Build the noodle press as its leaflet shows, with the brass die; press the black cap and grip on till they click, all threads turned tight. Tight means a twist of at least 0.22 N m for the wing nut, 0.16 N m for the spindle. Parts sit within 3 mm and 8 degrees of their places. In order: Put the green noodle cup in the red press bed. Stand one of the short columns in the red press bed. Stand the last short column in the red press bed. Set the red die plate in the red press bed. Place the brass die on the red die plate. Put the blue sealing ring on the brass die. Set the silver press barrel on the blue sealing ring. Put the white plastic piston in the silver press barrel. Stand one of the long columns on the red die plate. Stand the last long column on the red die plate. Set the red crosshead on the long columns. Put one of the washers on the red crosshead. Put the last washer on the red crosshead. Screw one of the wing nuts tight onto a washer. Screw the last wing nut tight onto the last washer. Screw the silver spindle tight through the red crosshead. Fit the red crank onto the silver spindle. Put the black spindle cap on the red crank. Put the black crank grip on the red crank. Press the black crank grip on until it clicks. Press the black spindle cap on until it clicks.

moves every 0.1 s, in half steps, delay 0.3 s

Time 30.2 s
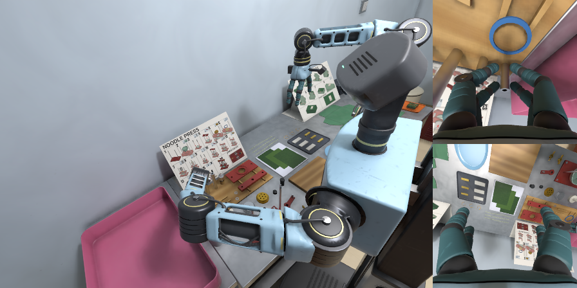C537 R572609457500600500436500423112t519434631i519566631m481566631r481434631e644562433 L439696403464591522446500416013t519513631i519485631m481484631r481516631e470611323

Lt500495500i500505500
Li500505500
Lm500502499r500499500
Lt500496497i500506497m500508497r500494498
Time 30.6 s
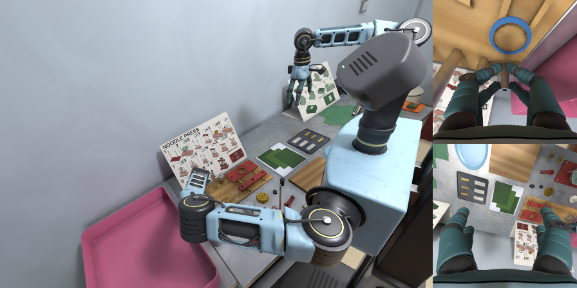C537 R572609457500600500436500423112t519434631i519566631m481566631r481434631e644562433 L439696403464591522446500416000t519506631i519490631m481485632r481516631e470611323

Lt500496497i500505497m500507497
Lt500495498i500505497m500507498
hold
Lt500496499
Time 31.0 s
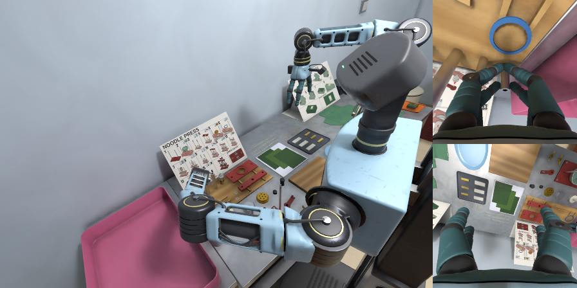C537 R572609457500600500436500423112t519434631i519566631m481566631r481434631e644562433 L439696403464591522446500416000t519505631i519492631m481486631r481516631e470611323

E495508
Li500505498 E482528
Lt500497499 E468551
E462562
E469550
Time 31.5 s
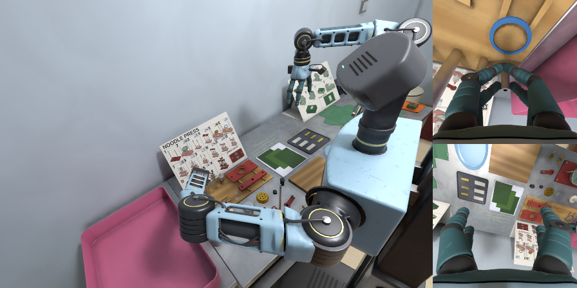C537 R572609457500600500436500423112t519434631i519566631m481566631r481434631e644562433 L439696403464591522446500416000t519504631i519492631m481486631r481516631e470611323

Lt500497498
Li500504498
Lt500498498
hold
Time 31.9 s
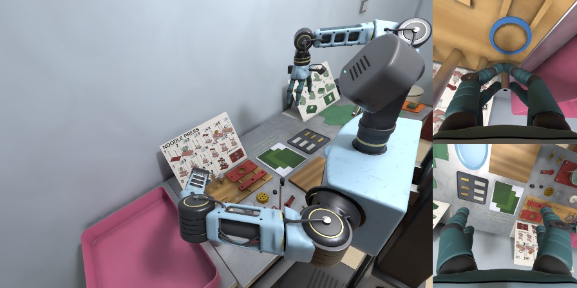C537 R572609458500600500436500423112t519434631i519566631m481566631r481434631e644562433 L439696403464591522446500416000t519504631i519492631m481486631r481516631e470611323

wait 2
L501484497
L501470497
L499458498
L502452499
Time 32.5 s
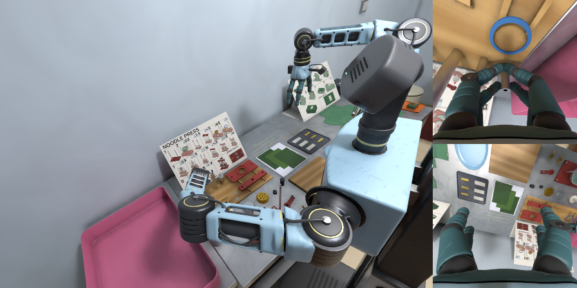C537 R572609458500600500436500423112t519434631i519566631m481566631r481434631e644562433 L439696403464591522446500416000t519505630i519492631m481486631r481516631e470611323

L501446497
L505438496500504500500
L516432487500518500500t500498499i500503498
L531428475500538500500
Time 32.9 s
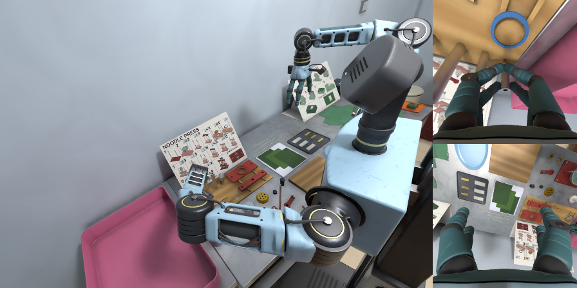C537 R572609457500600500436500423112t519434631i519566631m481566631r481434631e644562433 L439690403464591522447500415000t519505630i519492631m481486631r481516631e470608321

L553426455500568500500e493462410
L572426438500592500500
L587426428500610500500
L594428423500616500500
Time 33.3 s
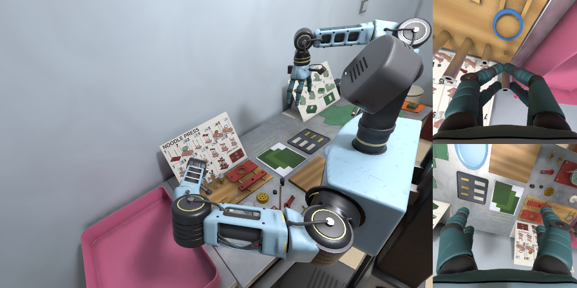C537 R572609458500600500436500423112t519434631i519566631m481566631r481434631e644562433 L442678401467591527436500423000t519505630i519491630m481486631r481516631e469602312

L594428425500620500500
L595428426499620498500
L593428427499620498500
L596428428499620498500e517498452
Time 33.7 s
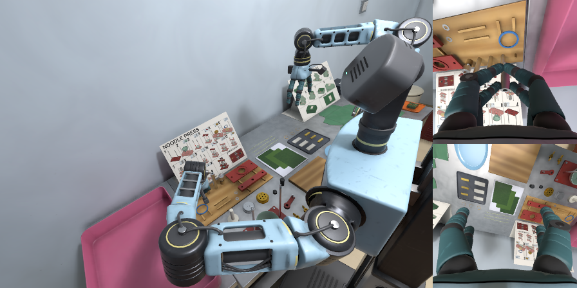C537 R572609457500600500436500423112t519434631i519566631m481566631r481434631e644562433 L456666390488591540404499473000t519504630i519491630m481486631r481516631e470600291

L596428428500622500500e514492466
L596426428500622500500
L596426428499622498500
L597426430497620499500
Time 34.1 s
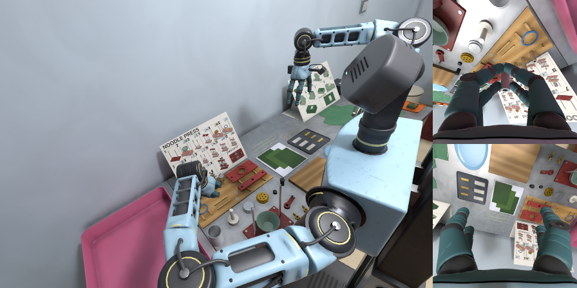C537 R571609457500600500436500423112t519434631i519566631m481566631r481434631e644562433 L472655378516591539408499540000t519504630i519491630m481486631r481516631e473600280

L594432434497614499500
L585440439499606498500
L568464450499584498500
L550488464499562498500
